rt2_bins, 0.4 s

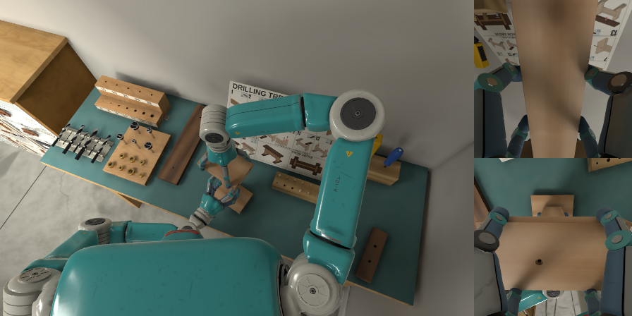R 369 -96 293, 0 1 -100, -99 -12 0, 123, tips 0 -69 124, 68 0 124, 0 67 124, -67 0 124. L 368 -94 140, 78 -62 0, 44 56 -70, 79, tips 0 47 123, 45 0 122, 0 -45 122, -48 0 123. Base. Camera 28 -166 1025, 44 4 -90, -4 -100 -7

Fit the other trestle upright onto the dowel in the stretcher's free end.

0 128 128 123 128 128 128 36 128 128 128 128 127 128 128 128 129 128 128 128 128 128 128 128 128 128 125 128 128 128 128 128 128 128 128 128 128 128 128 128 128 128
